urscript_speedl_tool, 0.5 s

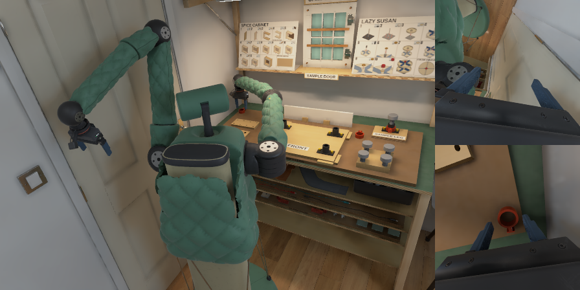R 53 927 2053, 0 100 0, -82 0 57, 63. L -573 565 1017, -4 94 34, -94 -15 30, 110. Base. Camera 991, -7 51 86, 99 14 0

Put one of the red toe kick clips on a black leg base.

speedl(in_tool([0.001, -0.002, 0.039, 0.00, 0.00, 0.00]), a=5) # right
rq_move(109) # right
speedl(in_tool([0.000, 0.000, 0.000, 0.00, 0.00, 0.00]), a=5) # left
rq_move(0) # left
set_base([0.000, 0.000, 0.000])
